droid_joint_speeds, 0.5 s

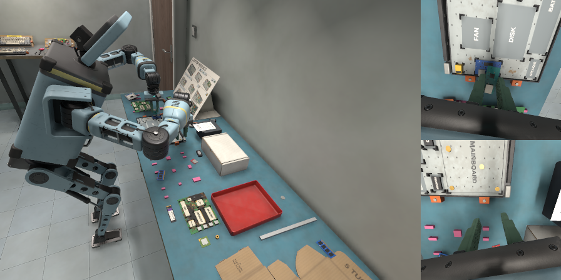R joints 109 46 -75 106 84 -99 -45, 504 -224 74, 0 0 -100, 97 25 0, 39. L joints 132 33 -105 116 95 -79 -16, 442 117 62, 0 0 -100, -99 11 0, 21. Torso joints 351. Base. Camera 206 -1100 713, 39 72 -58, 90 -42 9

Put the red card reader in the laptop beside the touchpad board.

[-0.11, 0.39, 0.05, -0.24, -0.05, 0.11, -0.81, 0.65, -0.06, -0.76, 0.08, -0.26, 0.01, 0.04, 0.66, 1.00, 0.002, 0.000, 0.000, 0.000]
